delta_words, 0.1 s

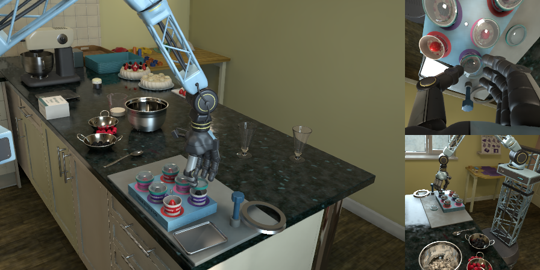R 23 643 1105, 2 100 2, 48 -3 87, 41, tips 0 -31 175, 30 28 177, 0 33 178, -30 28 177. Camera 782, 2 41 91, 100 -5 0

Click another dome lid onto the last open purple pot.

R right 2 down 6 near 5 ccw 1 close 14t500503500i500500500m500495499r500500500
